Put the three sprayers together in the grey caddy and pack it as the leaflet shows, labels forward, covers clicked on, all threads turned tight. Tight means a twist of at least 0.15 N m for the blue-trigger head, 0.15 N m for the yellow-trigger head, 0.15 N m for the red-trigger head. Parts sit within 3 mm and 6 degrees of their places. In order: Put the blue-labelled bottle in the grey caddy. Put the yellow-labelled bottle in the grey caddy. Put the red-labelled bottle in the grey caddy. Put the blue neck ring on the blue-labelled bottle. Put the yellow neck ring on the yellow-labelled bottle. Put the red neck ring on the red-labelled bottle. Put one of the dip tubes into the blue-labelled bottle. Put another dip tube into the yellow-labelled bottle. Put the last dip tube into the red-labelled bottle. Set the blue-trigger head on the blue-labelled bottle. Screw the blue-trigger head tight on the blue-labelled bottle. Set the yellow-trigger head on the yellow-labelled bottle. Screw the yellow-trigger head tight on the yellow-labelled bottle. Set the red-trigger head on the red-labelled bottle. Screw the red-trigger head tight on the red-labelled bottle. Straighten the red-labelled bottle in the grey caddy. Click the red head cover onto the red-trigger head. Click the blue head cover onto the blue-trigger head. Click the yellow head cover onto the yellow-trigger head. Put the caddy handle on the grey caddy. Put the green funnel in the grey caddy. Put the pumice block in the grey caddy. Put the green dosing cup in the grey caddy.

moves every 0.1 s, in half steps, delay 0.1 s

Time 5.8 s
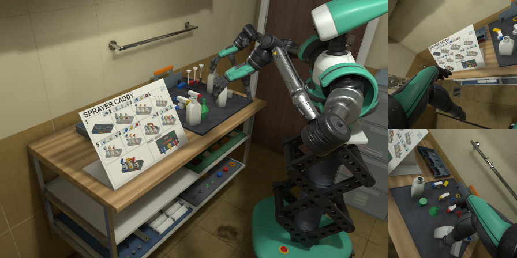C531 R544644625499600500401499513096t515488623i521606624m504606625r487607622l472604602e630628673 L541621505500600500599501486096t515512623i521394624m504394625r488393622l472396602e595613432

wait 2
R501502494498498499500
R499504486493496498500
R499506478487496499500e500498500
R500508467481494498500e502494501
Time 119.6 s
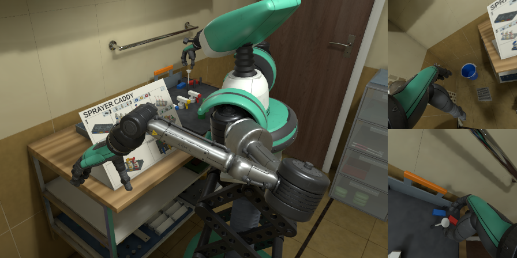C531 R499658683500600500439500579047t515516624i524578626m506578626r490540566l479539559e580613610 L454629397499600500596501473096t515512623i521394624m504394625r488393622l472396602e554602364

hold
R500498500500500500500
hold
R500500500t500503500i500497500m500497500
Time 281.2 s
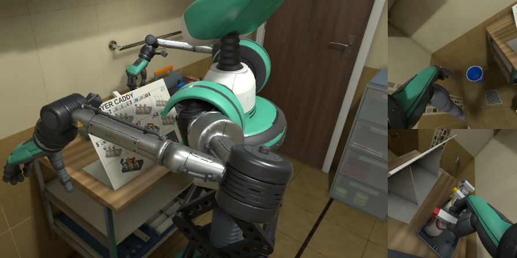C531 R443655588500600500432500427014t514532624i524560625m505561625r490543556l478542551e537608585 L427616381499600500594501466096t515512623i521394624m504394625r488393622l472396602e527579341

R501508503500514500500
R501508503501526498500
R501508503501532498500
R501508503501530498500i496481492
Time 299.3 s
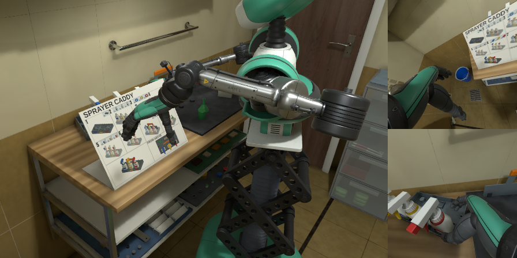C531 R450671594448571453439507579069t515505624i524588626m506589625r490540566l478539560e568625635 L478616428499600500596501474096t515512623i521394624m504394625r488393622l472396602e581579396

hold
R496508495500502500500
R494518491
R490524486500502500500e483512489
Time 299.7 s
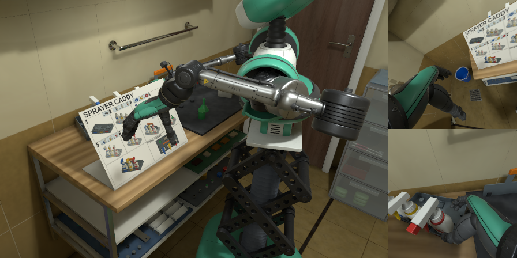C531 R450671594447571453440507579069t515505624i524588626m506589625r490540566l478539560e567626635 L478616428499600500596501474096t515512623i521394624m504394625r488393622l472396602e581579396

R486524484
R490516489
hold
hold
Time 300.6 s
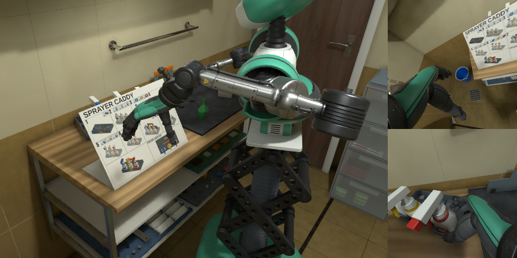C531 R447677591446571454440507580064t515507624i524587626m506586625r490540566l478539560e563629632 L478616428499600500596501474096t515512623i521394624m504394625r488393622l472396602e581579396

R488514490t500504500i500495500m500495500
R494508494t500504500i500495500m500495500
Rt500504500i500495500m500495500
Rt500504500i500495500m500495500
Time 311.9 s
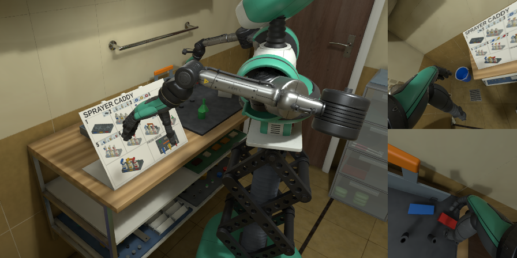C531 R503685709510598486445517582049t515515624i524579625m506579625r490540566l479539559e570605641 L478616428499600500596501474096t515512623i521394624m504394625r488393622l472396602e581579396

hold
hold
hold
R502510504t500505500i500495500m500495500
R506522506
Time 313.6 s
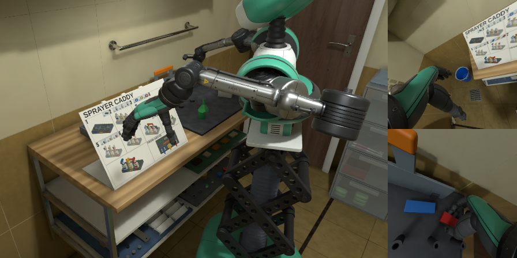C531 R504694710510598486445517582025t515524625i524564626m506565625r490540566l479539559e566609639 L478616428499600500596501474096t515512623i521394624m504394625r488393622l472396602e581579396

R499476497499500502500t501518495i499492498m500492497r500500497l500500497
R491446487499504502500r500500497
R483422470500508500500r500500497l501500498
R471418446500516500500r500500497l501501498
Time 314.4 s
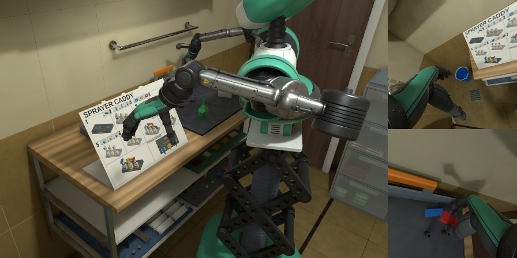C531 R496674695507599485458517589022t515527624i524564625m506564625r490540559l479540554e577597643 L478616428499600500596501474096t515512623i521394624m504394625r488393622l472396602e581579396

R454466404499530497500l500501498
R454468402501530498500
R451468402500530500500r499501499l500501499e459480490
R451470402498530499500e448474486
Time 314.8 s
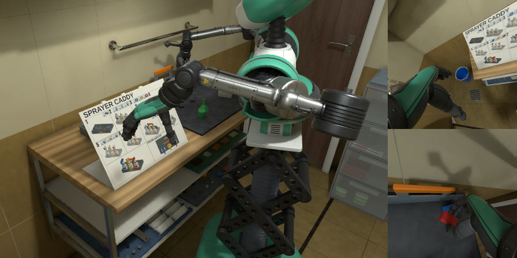C531 R487667675503599484478517596022t516527624i524564625m506564625r490541557l478541552e573594642 L478616428499600500596501474096t515512623i521394624m504394625r488393622l472396602e581579396

R454470402498530499500
R454472402499530497500r500501499l500500499
R454472402499528497500
R452470403500528500500
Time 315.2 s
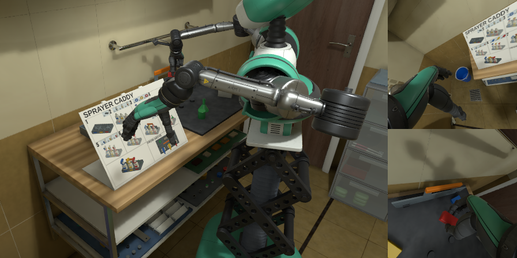C531 R477660655500599483500517599022t516527624i524564625m506564625r490542556l478542551e562590639 L478616428499600500596501474096t515512623i521394624m504394625r488393622l472396602e581578396

R454470404500530500500e431480463
R455470403498530499500
R454468402498530499500e428480449
R455470403500530500500e431482444
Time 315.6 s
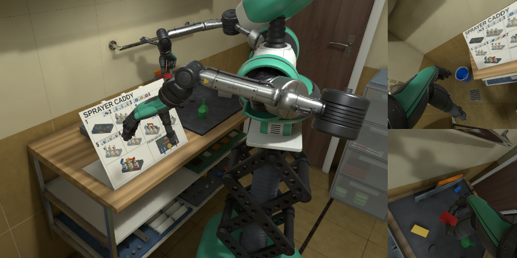C531 R468654634496599483521517596022t516527624i524564625m506564625r490542556l478542551e548587631 L478616428499600500596501474096t515512623i521394624m504394625r488393622l472396602e581579396

R454468404500530500500
R455470403500528500500
R455476403500528500500
R455478403500530500500
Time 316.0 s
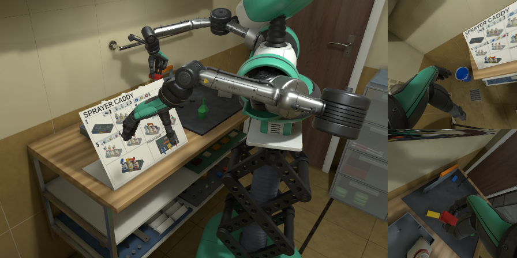C531 R458648614492598485541517589022t516527624i524564625m506564625r490542556l478542551e533584619 L478616428499600500596501474096t515512623i521394624m504394625r488393622l472396602e581578396

R457482404500530500500e443502411
R468496420500524500500
R480506442500518500500
R491514470
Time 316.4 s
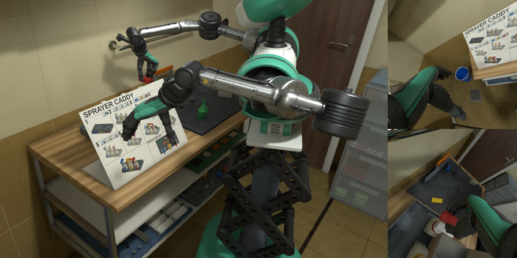C531 R450645594490599487559517579022t516527624i524564625m506564625r490542556l478542551e521586602 L478616428499600500596501474096t515512623i521394624m504394625r488393622l472396602e581578396

R495512492
R501508503
hold
R500500500
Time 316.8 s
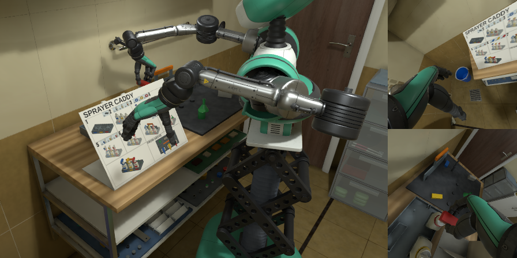C531 R448647591489599487562517577022t516527624i524564625m506564625r490542556l478542551e519588598 L478616428499600500596501474096t515512623i521394624m504394625r488393622l472396602e581578396

hold
hold
hold
R503504499502500501500
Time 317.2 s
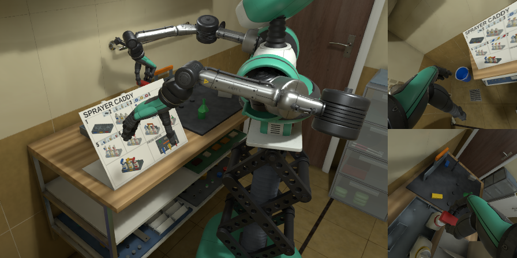C531 R448647591489598487562517577022t516527624i524564625m506564625r490542556l478542551e519588598 L478616428499600500596501474096t515512623i521394624m504394625r488393622l472396602e581578396

R504512498506500502500
R504516498
R501520498
R502520501502500501500
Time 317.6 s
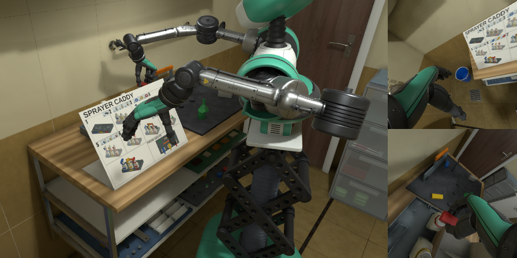C531 R449650590488599489562516577022t516527624i524564625m506564625r490542556l478542551e519588598 L478616428499600500596501474096t515512623i521394624m504394625r488393622l472396602e581578396

R502520501
R500516500
R500512500
R500506500
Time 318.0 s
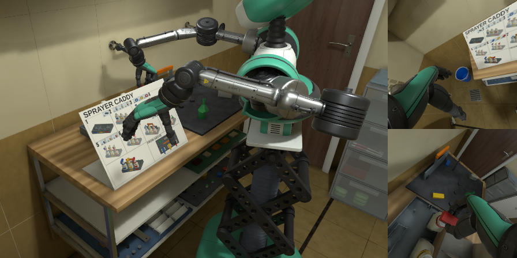C531 R449654590488599490562515577022t516527624i524564625m506564625r490542556l478542551e519590598 L478616428499600500596501474096t515512623i521394624m504394625r488393622l472396602e581578396

hold
hold
R500504500t502519495i498490497m499490496
R500506500t503530489i497484494m499484493l500500501
R500512500t504534486i497482493m499483492
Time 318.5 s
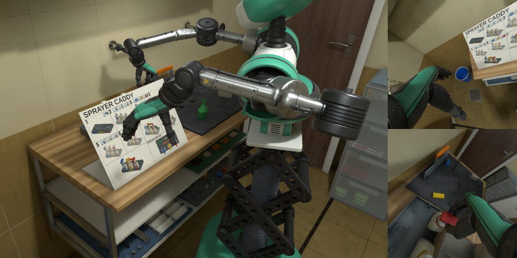C531 R449654590488599490562515577022t516527624i523564625m506564625r490542556l478542551e519591598 L478616428499600500596501474096t515512623i521394624m504394625r488393622l472396602e581578396

R500516500t504535486i498482493m500483492
R500522500r500501500l501500500
R500526500t503535486
R500528500
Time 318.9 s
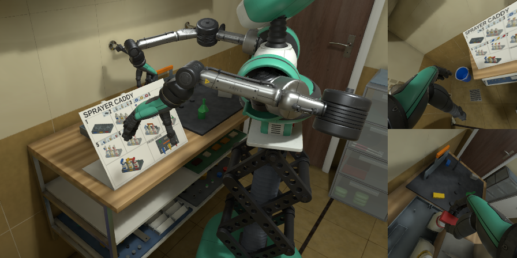C531 R449655590487599490562516577021t516527624i524563625m507562624r490543556l478542551e519591598 L479616428499600500596501474096t515512623i521394624m504394625r488393622l472396602e581578396

R500530500
hold
R497526501
R497516501
R498502499
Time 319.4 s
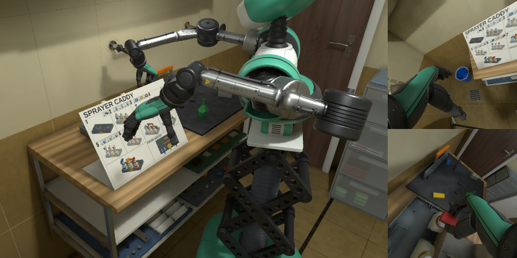C531 R449655590487599490562516577021t516526624i524562624m508562623r490543556l478542551e519592598 L479616428499600500596501474096t515512623i521394624m504394625r488393622l472396602e581578396

R498490499
R497484501
R500484500
hold
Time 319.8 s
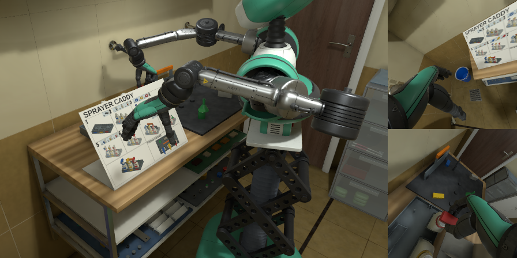C531 R449654591488599490562515577021t516527624i524562625m508562624r490543556l478542551e519591598 L478616429499600500596501474096t515512623i521394624m504394625r488393622l472396602e581579396

hold
R500498500
hold
hold
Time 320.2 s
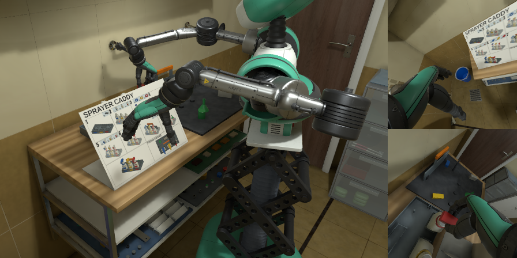C531 R449652590488599490562515577021t516527624i524562625m508562624r490543556l478542551e519590599 L478616428499600500596501474096t515512623i521394624m504394625r488393622l472396602e581578396

hold
R500508500
R500516500500498500500
R500514500
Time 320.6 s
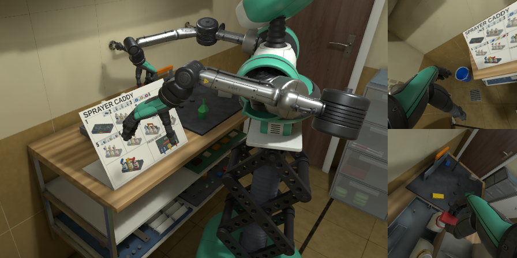C531 R449653590488599490562515577021t516527624i524562625m508562624r490543556l478542551e519591598 L478616428499600500596501474096t515512623i521394624m504394625r488393622l472396602e581578396

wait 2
Rt502528490i498487496m498488495
R500500500t501510498i499496499m499496499
Rt500499500i500501500m500501500
R499496502t500499500i500501500m501501500
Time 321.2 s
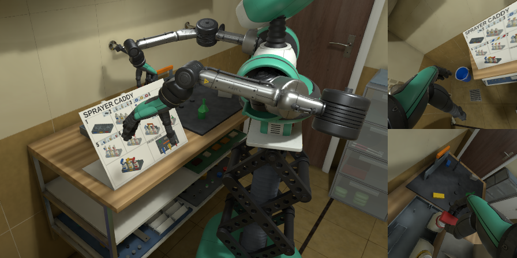C531 R449654590488599490561515578022t516526625i524563625m507563624r490543556l478542551e519591598 L478616428499600500596501474096t515512623i521394624m504394625r488393622l472396602e581578396

R503480507500496500500t500499500i500502500m501502500e505482508
R509464515500492500500t500499500i500502500m500502500e511468519
R520464536500480500500t500495500i500506500m500506500r500499501l500499501
R530476557501470498500t499491499i500511500m499511500r500500503l500500503
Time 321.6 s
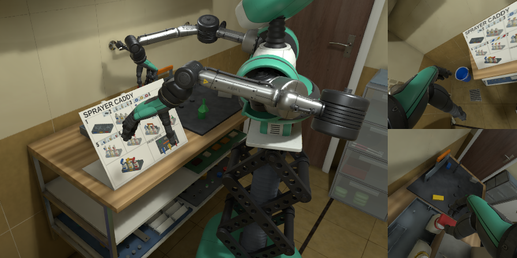C531 R450650593489599490557515580027t516524625i524565625m508565624r490543556l478542551e520588600 L478616428499600500596501474096t515512623i521394624m504394625r488393622l472396602e581579396

R537488569502466497500t499487500i500516501m499516501r500499504l500499504
R537490569502464497500t499485500i500518501m499518501r500499503l501497504
R538492567502464497500t500484500i500519500m499518500r500497504l501498504
R539492565502464497500t500483500i500518500m500518500r500498504l501499504
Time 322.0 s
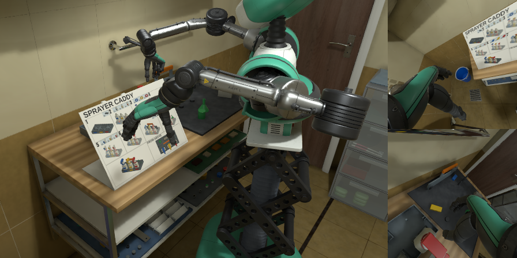C531 R457647607493599489535513593061t515509625i524585626m507585625r490542560l479539556e530583614 L478616428499600500596501474096t515512623i521394624m504394625r488393622l472396602e581579396

R542496565503464499500t500483499i500517499m500517500r500498503e563484557
R545502564503464499500m500512500r500500502
R549506564503464499500r500500502l500500501
R550512563503464499500
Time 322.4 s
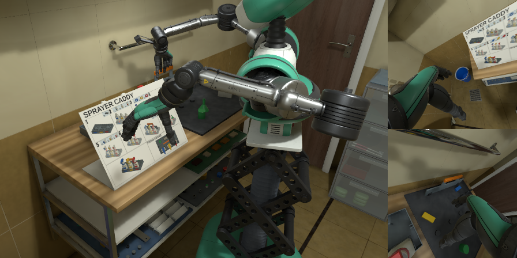C531 R466647620497599490510510599096t515490624i524604625m507604625r490540564l479539559e543581627 L478616428499600500596501474096t515512623i521394624m504394625r488393622l472396602e581579396

R554520560503464499500
R558526558503464499500
R554530560503464499500
R546534565503464499500
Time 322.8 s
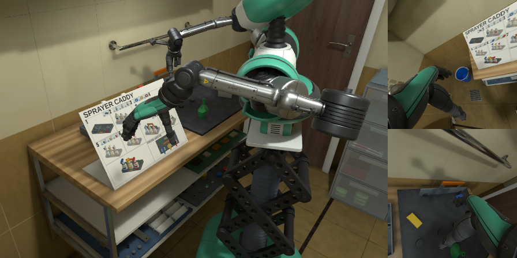C531 R478651633500600492483508598096t515489623i524605625m506605625r490540565l479539560e561584637 L478616428499600500596501474096t515512623i521394624m504394625r488393622l472396602e581579396

R540538571503464499500
R534542574503466499500
R529542578503466502500
R525544580503464502500
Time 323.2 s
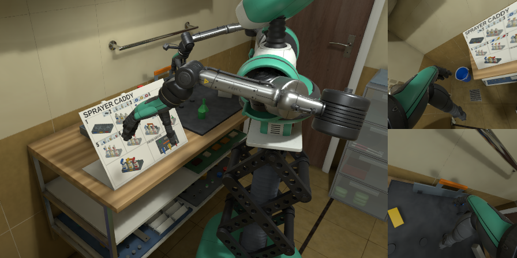C531 R486659648502600494459506591096t515489623i524605625m506605625r490540566l479539560e577590642 L478616428499600500596501474096t515512623i521394624m504394625r488393622l472396602e581579396

R522548581503464502500
R518548583503464502500
R517548585503464502500
R516548586502464504500
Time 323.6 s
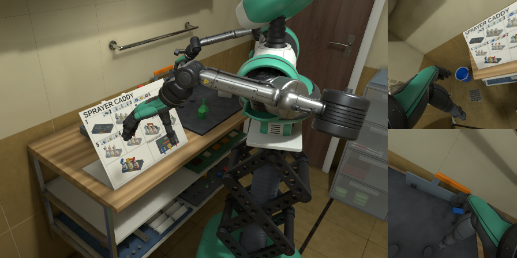C531 R490669666502600497436503577096t515489623i524605625m506605625r490540566l479539560e587596643 L478616428499600500596501474096t515512623i521394624m504394625r488393622l472396602e581579396

R516548586501464503500
R516548583501466503500
R512542567502474504500
R508536548502482504500
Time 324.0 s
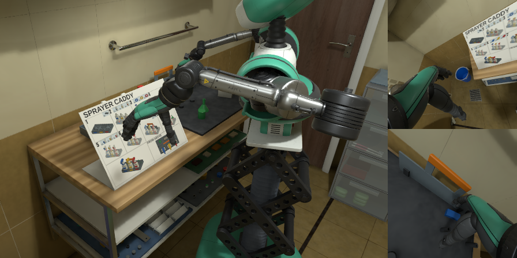C531 R493679683502600499419502558096t515489623i524605625m506605625r490540566l479539560e587598643 L478616428499600500596501474096t515512623i521394624m504394625r488393622l472396602e581579396

R503526525501490503500
R499516509
hold
hold
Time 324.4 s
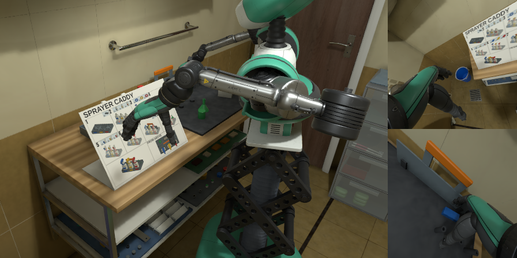C531 R494684688500600500415500553096t515489623i524605625m506605625r490540566l479539560e584599643 L478616428499600500596501474096t515512623i521394624m504394625r488393622l472396602e581579396

hold
hold
R502510501
R503518499502502501500
R503522499
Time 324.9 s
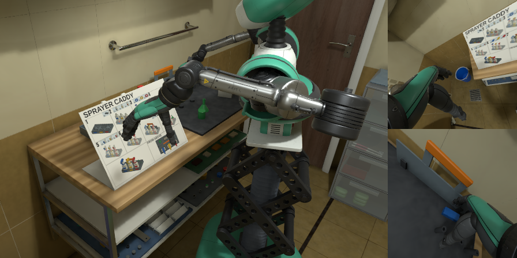C531 R494685688500600500415500553096t515489623i524605625m506605625r490540566l479539560e584600643 L478616428499600500596501474096t515512623i521394624m504394625r488393622l472396602e581579396

R500522500
R500522500
R502522501
R500516500
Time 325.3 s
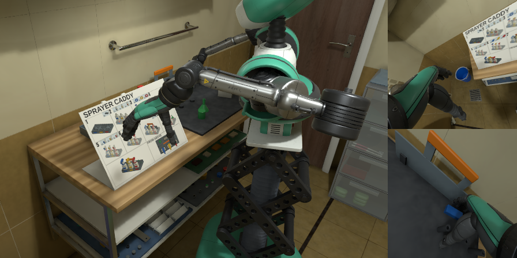C531 R494690688500600500416500554096t515489623i524605625m506605625r490540566l479539560e582601643 L478616428499600500596501474096t515512623i521394624m504394625r488393622l472396602e581579396

R500512500
R500506500
hold
hold
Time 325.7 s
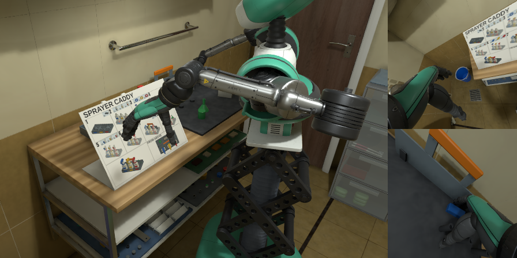C531 R494693688500600500416500554096t515489623i524605625m506605625r490540566l479539560e581601643 L478616428499600500596501474096t515512623i521394624m504394625r488393622l472396602e581579396

R505500503500498500500t500505501i500495501m500497500
R507500507500496500500t500508501i500493501m500495500
R511498509500496500500i500494500m500495500
R511498509500494500500t500505500i500496500m500495500
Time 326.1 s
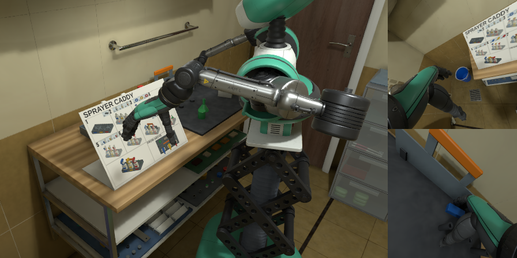C531 R495693688500600500415499553093t515494624i524600626m506602625r490540566l479539560e581602643 L478616428499600500596501474096t515512623i521394624m504394625r488393622l472396602e581579396

R511500509t500504500i500496500m500495500
R506500509500496500500t500504500i500495500m500495500
R503498507500496500500t500504500i500495500m500495500
R500500504500494500500t500505500i500495500m500495500
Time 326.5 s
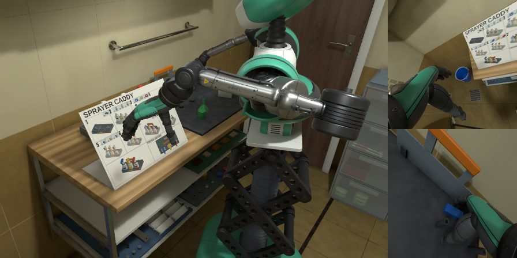C531 R497693690500600501413499550080t515500625i524594625m506596625r490540566l479539560e582602643 L478616428499600500596501474096t515512623i521394624m504394625r488393622l472396602e581579396

Rt500504500i500495500m500495500
R496500502t500504500i500495500m500495500
Rt500504500i500495500m500495500
R497498501t500504500i500495500m500495500
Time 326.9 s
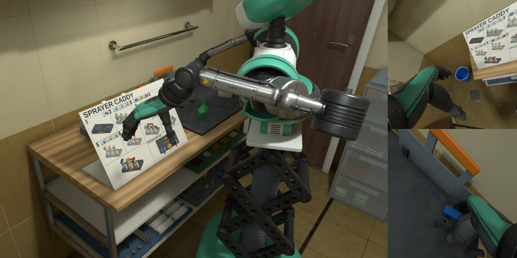C531 R496693691500600501412499547069t515505624i524588625m506590625r490540566l479539560e581603643 L478616428499600500596501474096t515512623i521394624m504394625r488393622l472396602e581579396

R497500501t500504500i500495500m500495500
R496500502t500504500i500495500m500495500
R496500502t500504500i500495500m500495500
R496500502t500504500i500495500m500495500
